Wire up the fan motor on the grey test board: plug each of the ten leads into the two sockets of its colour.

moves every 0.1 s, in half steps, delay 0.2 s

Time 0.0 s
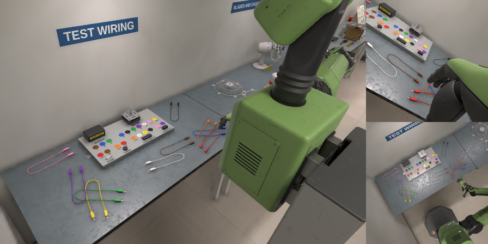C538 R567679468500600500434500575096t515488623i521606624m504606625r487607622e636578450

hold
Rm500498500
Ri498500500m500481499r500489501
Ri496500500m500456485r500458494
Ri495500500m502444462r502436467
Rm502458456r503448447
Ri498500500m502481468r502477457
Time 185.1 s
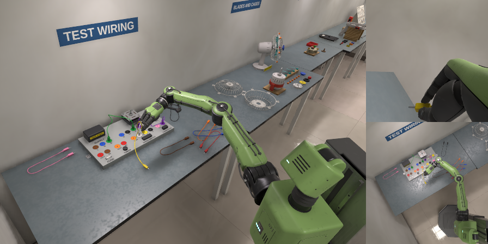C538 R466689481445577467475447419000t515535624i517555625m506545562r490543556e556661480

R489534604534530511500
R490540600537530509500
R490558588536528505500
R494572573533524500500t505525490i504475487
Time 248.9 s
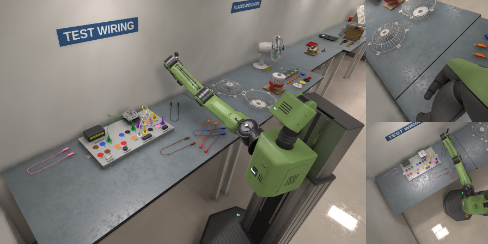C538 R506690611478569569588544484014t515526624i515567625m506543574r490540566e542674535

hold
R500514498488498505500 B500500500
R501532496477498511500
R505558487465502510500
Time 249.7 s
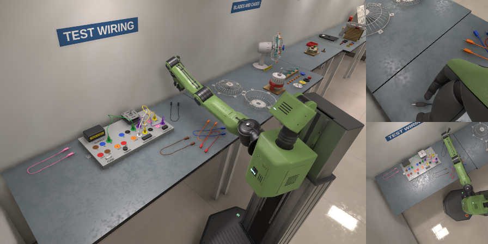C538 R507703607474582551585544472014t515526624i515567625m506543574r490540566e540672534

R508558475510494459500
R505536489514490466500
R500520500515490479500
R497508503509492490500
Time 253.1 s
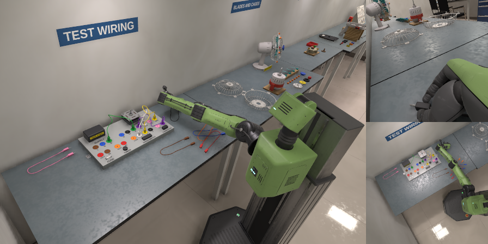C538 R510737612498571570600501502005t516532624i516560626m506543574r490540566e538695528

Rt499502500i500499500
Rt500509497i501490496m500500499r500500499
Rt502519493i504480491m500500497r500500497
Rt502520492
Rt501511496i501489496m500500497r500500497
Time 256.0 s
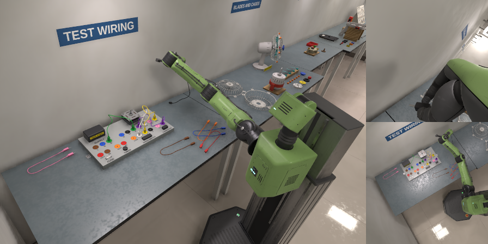C538 R505667603516591538533459585001t516534624i516556625m506545563r490543555e550668540

R490416442517456465500t502523491i504477489
R484434438517460465500t503525489i505475487
R479454435517464465500i505475488
R476476438514470470500
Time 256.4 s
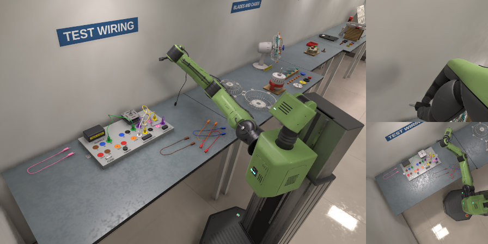C538 R504645593523581554491447584000t516535624i516556625m506545563r490543555e554663541

R480492450510476476500
R487498470506486485500t502522491i504477489
Rt501514495i503485494m500501499
Rt501510497i502489496
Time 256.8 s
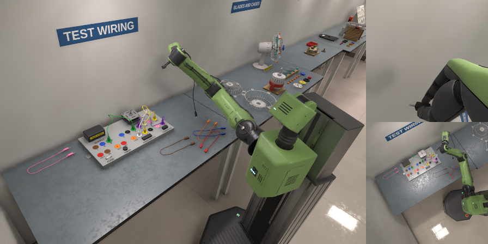C538 R499638580526568568459444572000t517535624i516556625m506545563r490543555e554664541

hold
hold
hold
hold
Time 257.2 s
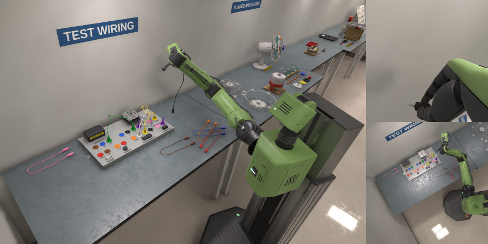C538 R498638579526567569457444571002t517534624i517556625m506545562r490543555e553664541

hold
hold
B499500502
B495500509
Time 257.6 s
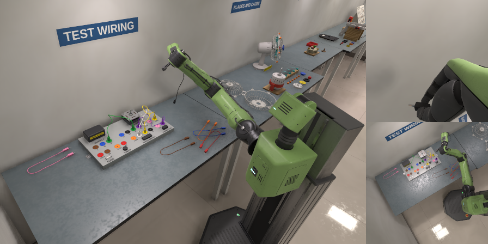C538 R498638579526567569457444571002t517534624i517556625m506545562r490543555e553664541

B489500521
R502500499 B482499535
B476499547
R501500496 B471499555
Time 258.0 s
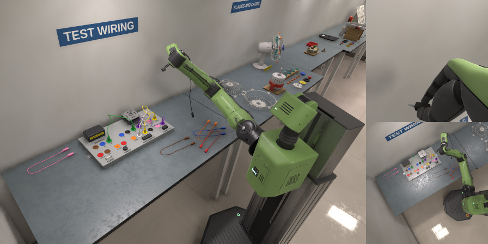C538 R496639577524567570455444570002t517534624i517556625m506545562r490543555e552664540

R500500498 B467498563
B463497571
B461497574
R500498498 B460497575
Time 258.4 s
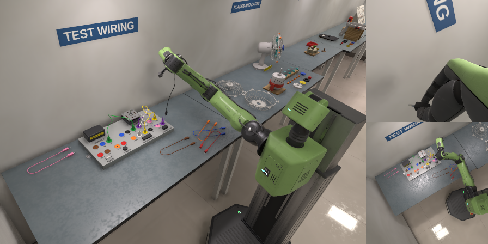C538 R485639560513567573444444561002t517534624i517556625m506545562r490543555e546664533

B460497574
B461497573
B463497569
B467498562
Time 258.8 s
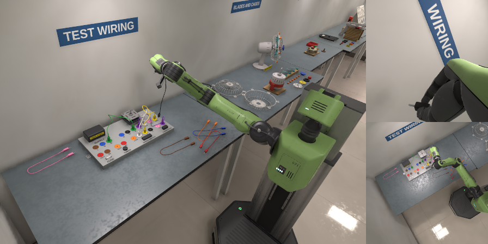C538 R475639534495567574432444547002t517534624i517556625m506545562r490543555e540664522

B471498553
R500500502 B476499544
B481499533
Ri501489496 B488499522
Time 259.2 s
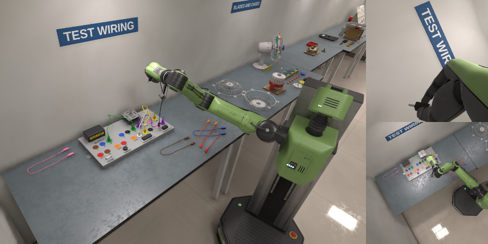C538 R471638510481567572424444532002t517534624i517556625m506545562r490543555e537664511

B495499510
R498500500
hold
hold
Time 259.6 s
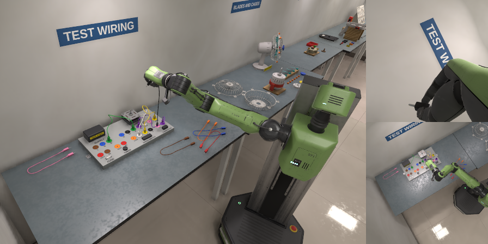C538 R471638502476567570422444527002t517534624i516556625m506545562r490543555e537664508

R502498500
hold
hold
B500500500
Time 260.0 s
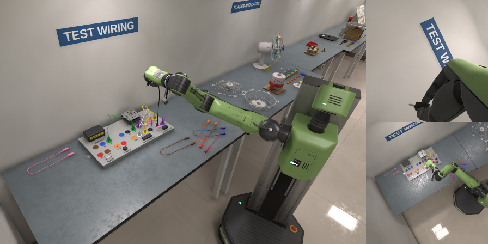C538 R470638503476567570422444527002t517534624i516556625m506545562r490543555e537664508

R500500498
R501500480506494501500
R503502453512484501500
R507504423520474503500
R510506402524466504500
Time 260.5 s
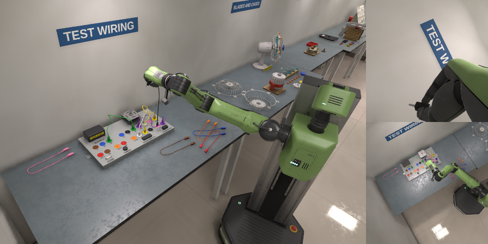C538 R470638501475566571421443525002t517534624i516556625m506545562r490543555e537664507

R515510390528460505500t501513496i502488496m500500501
R518512385529456507500t501516495i502485494
R522514386529454509500t501518493i503482492
R526518387529454509500t502520492i504480491
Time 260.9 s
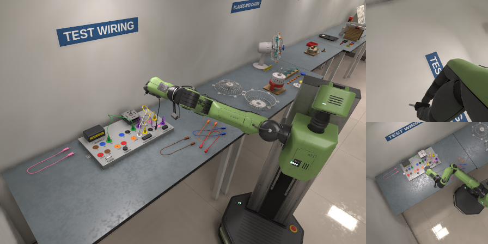C538 R471639481455552572421439494002t517534624i516556625m506545562r490543555e535668505

R525532401528460505500t502523490i505477489
R520548418525470498500t502525489i505475488
R508572451526486488500
R496594484526502478500
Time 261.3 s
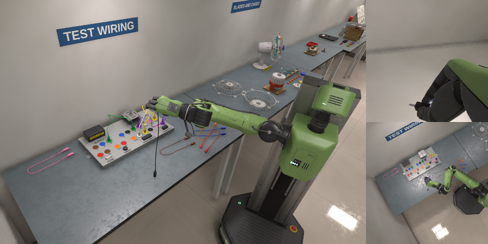C538 R476644457430534563432441457001t517535624i516556625m507545563r490543555e534672503

R485602517527518474500
R480600547528530472500
R477588568526538471500
R474582578521542472500
